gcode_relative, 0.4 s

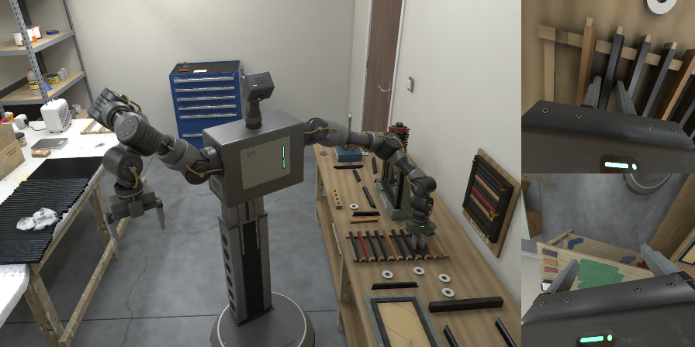R 379 -537 1357, 0 0 -100, 0 100 0, 110. L 415 603 804, 18 -10 -98, -50 -87 0, 26. Base. Camera 1284 -655 2001, -76 42 -49, 50 86 -5

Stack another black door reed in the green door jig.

T2 G91 G1 X0.3 Y-0.8 Z0.1 A0.0 B0.0 C0.0 S1.9
